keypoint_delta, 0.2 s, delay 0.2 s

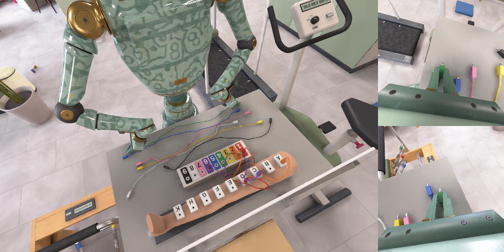R -376 807 390, -62 77 -17, -27 -1 96, 11. L 205 810 663, 58 77 26, 41 0 -91, 11. Base. Camera 825, -7 84 54, 100 9 0

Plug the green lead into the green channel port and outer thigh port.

R505434499519516512528519491 L505439497478515497484519476 B500500500
